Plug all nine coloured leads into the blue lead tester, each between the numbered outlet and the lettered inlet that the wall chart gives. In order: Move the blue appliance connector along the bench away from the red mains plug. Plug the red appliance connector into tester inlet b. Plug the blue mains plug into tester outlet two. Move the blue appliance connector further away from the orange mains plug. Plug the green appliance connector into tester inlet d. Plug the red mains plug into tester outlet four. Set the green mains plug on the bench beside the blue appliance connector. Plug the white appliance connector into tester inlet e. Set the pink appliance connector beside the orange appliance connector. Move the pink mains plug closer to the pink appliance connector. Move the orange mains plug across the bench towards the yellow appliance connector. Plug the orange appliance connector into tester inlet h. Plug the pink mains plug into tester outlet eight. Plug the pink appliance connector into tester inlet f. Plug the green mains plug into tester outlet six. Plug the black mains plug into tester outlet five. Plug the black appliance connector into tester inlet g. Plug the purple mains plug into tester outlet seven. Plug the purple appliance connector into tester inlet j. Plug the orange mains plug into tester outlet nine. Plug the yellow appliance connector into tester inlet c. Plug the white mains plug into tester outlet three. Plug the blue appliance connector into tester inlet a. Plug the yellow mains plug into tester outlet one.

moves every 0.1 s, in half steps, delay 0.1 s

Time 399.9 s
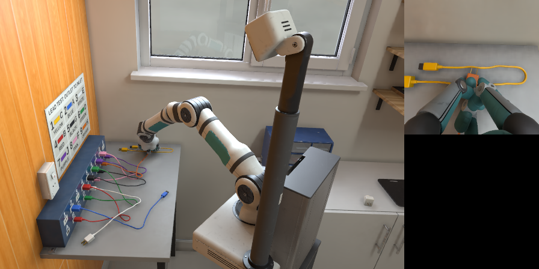C529 R442734626498577563561551439018t500524608i477509581m512515647r504492628l482493647e502630524

Rl519510486
Rl518512486
hold
Rl517511487
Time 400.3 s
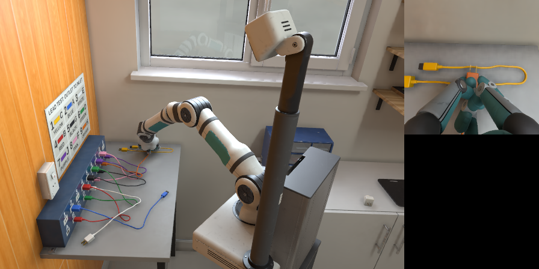C529 R442734626498577563561551439018t500524608i477509581m514512646r504492628l486493644e502630524

Rm482487488l517510488
hold
hold
R497480497
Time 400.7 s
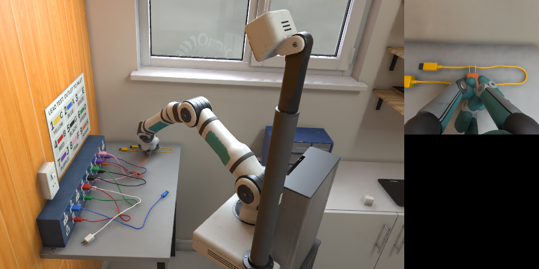C529 R442734626498577563561551439018t500524607i477509581m515511646r504493628l486495643e502630524

R491458495502496501500
R482438485507480503500
R476430474515460506500
R471432463516446508500
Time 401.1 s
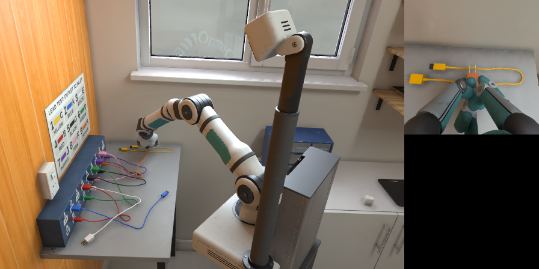C529 R440727625493576565564553445018t500524608i477509581m515511646r504492628l486495643e504625521

R470444456512442509500
R477464465506456507500
R486482480502472505500
R491490486500480504500
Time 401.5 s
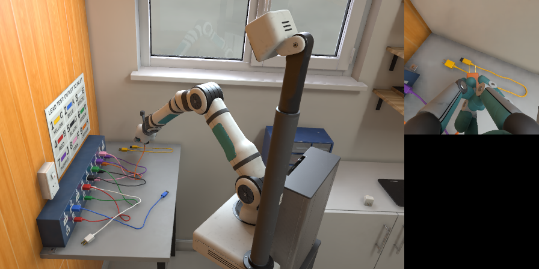C529 R432714616465568564576561477018t500524607i477509581m515511646r504493628l486495643e511612515

R492492486500482504500
R492490486501482503500
R492488486501482503500
R491488486501480503500
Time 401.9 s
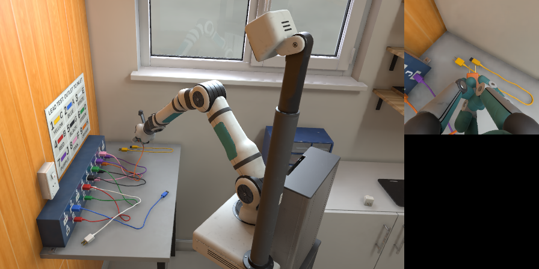C529 R429712614454567558577563489018t500524608i477509581m515511646r504492628l486495643e513610515

R481490478499468502500
R466488465497450503500
R455490455494438500500
R450496453494434493500
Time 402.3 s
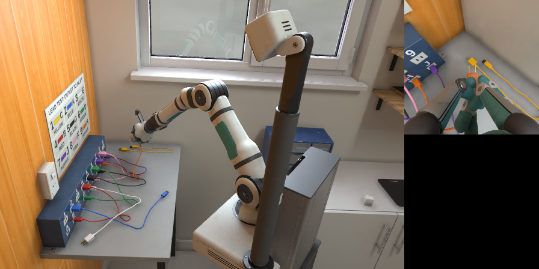C529 R424710608439566544576564509018t500524608i477509581m515511646r504492628l486495643e515610516

R445502455495434490500
R443508459498438489500
R448514469501450487500
R456518481500464489500
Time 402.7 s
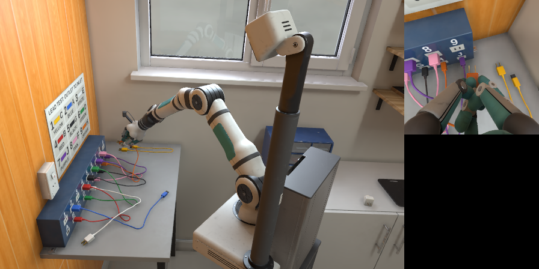C529 R411711597431572510568559543018t500524607i477509581m516511646r504493628l485495643e511618521

R469514490500476494500
R482510497501488496500
R492504499
hold
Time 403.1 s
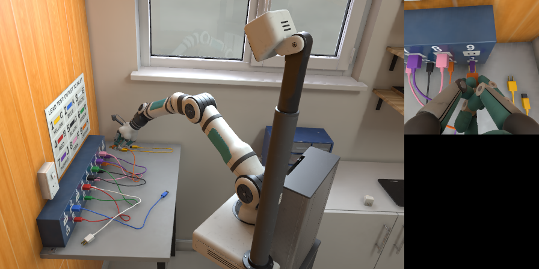C529 R404715595436576497562555556018t500524608i477509581m516511646r504492628l485495643e506627525

hold
hold
R500498500
R492498499504502501500
R484498496506504502500
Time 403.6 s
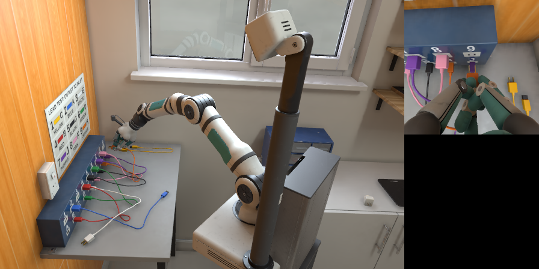C529 R403715595435576497562555556018t500524607i477509581m516511646r504493628l485495643e505628525

R482498495506504502500
R484498496504504501500
R487498499
R489498500
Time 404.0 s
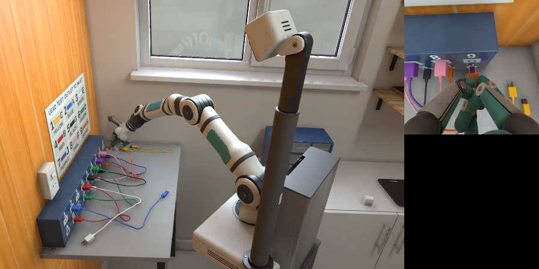C529 R399715594435576502563553556018t500524608i477509581m516511646r504492628l485495643e504628523

R492498499
R492496499
R494496500
R494498500
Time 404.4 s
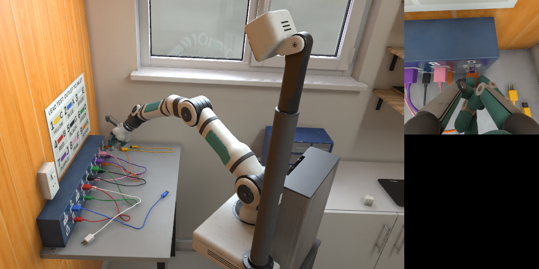C529 R396715594435576502563553556018t500524607i477509581m516511646r504493628l485495643e502630524

R496498499
hold
hold
R496498499
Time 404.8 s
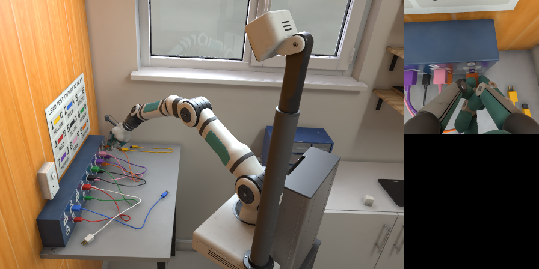C529 R396715594435576502564553556018t500524608i477509581m515512646r504493628l485497643e502630524

R494496498499500502500
R494498498498500512500
R494498498498498523500
R496500499497498529500
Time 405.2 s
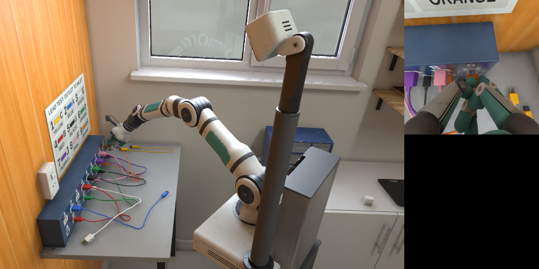C529 R395715594430572501560557555019t500524609i477509581m515513646r504492628l484498643e502630524

R496500499497500529500
R492498499
R486496499500500506500r506495492
R482494497r509492487
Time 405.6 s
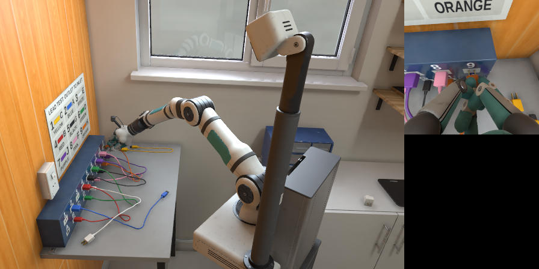C529 R395715595421561500551566555019t500524607i477509581m514514647r504492628l483499644e504630526

R484496498r511490482
Rr511491481
Rm485483487r509492486l521504488
Rr505495492
R488496498
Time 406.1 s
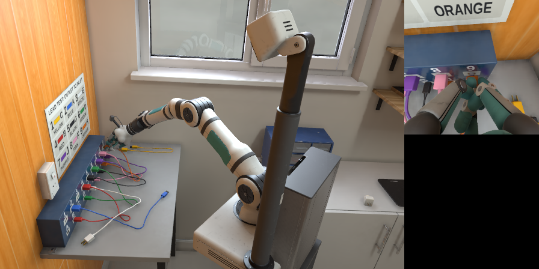C529 R394714595421561500551567554019t500524608i477509581m513515647r505491627l483499643e504631526

Rm499499498r503497496l504500496
Rm505507500l490497499
Rm507509500
Rm507509500r506496492l490497498
Rm501501500r509493486l494498500
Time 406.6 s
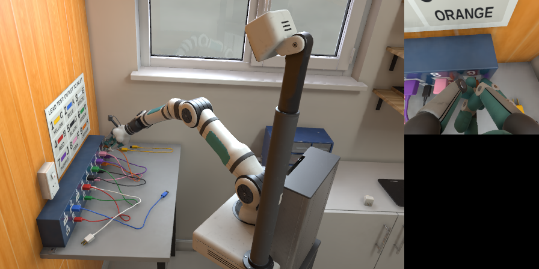C529 R392714594420560500551567555024t500524607i477509581m518521646r504492628l475497642e503632526

Rm497496501r511491482l494498502
Rr512491481l493497505
Rm497496500r510492483l493497505
Rr506495492l495497505
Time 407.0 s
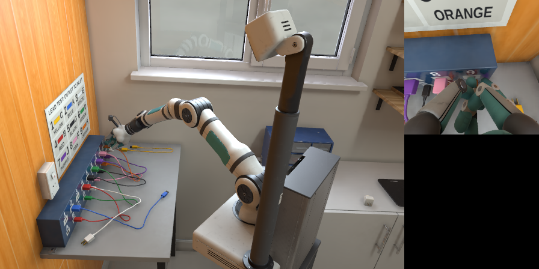C529 R392714595420560500550567555024t500524608i477509581m516520647r506492626l472496643e503632526

Rr504496495l496497504
Rr503497496l498498502
Rl500499499
Rl502500496
R501500496l501499496
R510502497501500496500r507494489l500499496
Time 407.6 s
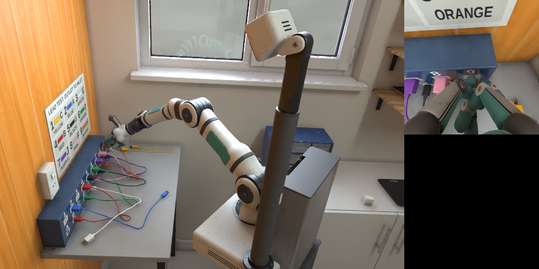C529 R392714595420560500550567555022t500524607i477509581m515518647r504492628l474496643e503632526

R520504499504498491500r509492484l499499497
R528506500502498488500r511490481l499500500
R528506500502498488500r510491483l500500503
R527506502505496487500m499501500r506495492l503499504
